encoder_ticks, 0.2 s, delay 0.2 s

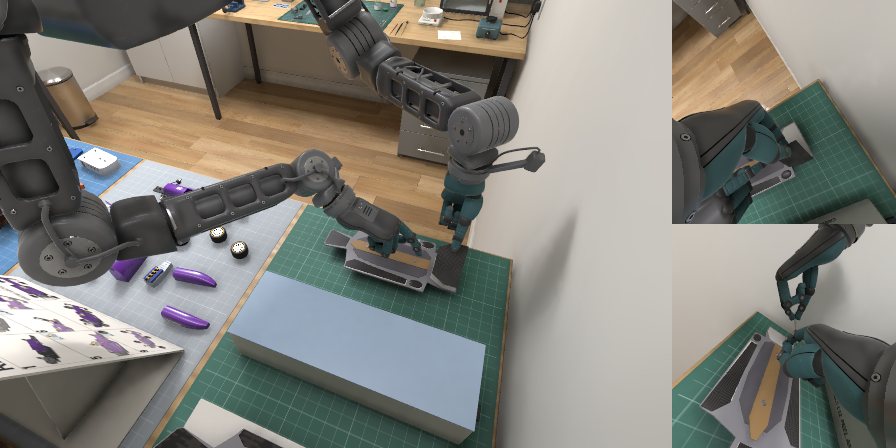R joints -5 17 -54 101 -41 -61 71, 380 -21 900, 23 0 -97, 97 -2 23, 0, tips 33 78 95, 29 110 121, 6 40 64, -10 38 58. L joints 28 6 -43 79 24 -95 135, 501 -2 957, 4 -62 -78, 5 -78 62, 0, tips 15 -47 123, 16 -60 125, 6 -44 66, -10 -42 59. Torso joints 731. Base. Camera 468 -461 1470, -27 62 -74, 92 38 -2
1994,2236,1431,3201,1577,1349,2860,0,33,78,95,29,110,121,6,40,64,-10,38,58,2361,2112,1554,2948,2318,968,3583,0,15,-47,123,16,-60,125,6,-44,66,-10,-42,59,731,0,0,2048

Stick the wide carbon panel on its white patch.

1994,2236,1430,3201,1577,1349,2860,0,33,78,94,29,110,121,6,40,64,-10,38,58,2360,2114,1556,2941,2318,976,3578,0,15,-50,122,16,-57,124,6,-44,67,-10,-42,59,731,0,0,2048
